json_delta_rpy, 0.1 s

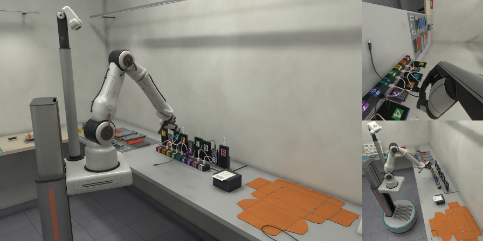R 586 378 1012, 76 24 -61, -30 95 -1, 0, tips 24 57 155, 27 74 157, 9 64 89, -15 61 79, -32 59 72. Base. Camera -56 -1384 1538, 35 91 -24, 93 -36 -1

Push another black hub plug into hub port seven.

{"arm": {"position": {"x": 14.4, "y": 0.4, "z": -21.2}, "rotation": {"roll": -1.4, "pitch": -3.2, "yaw": 0.6}}}
